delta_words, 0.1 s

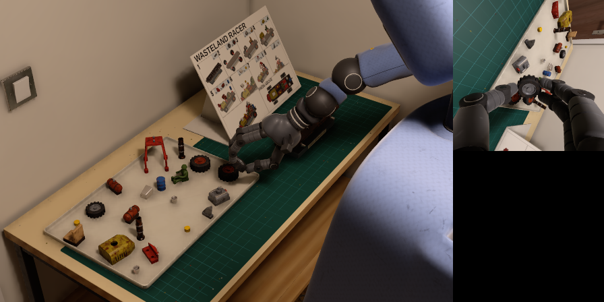R 34 1037 1365, -72 70 2, -70 -72 -3, 39, tips 0 -32 176, 15 30 178, -15 30 178. Base. Camera 1151, -1 59 80, 100 1 0

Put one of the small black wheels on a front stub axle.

R right 34 down 3 away 15 tipnear 8 cw 11 tipleft 10 close 15t500520494i500484495m500483495 B500500500
